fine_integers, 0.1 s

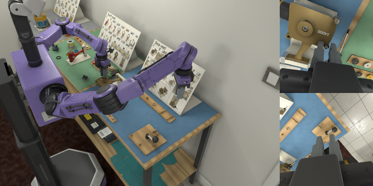R 541 -466 331, 0 0 -100, -42 -91 0, 15. L 415 99 114, 0 0 -100, -27 96 0, 15. Base. Camera -10 -1050 1043, 38 64 -67, 86 -51 0
54069,-46619,33095,-30674,6785,-9,1532,41547,9911,11416,4200,-31122,54,1471,0,0,0

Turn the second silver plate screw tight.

54061,-46624,33108,-30672,6784,-11,1532,41513,9935,11419,13486,-28372,46,1471,5,3,-1
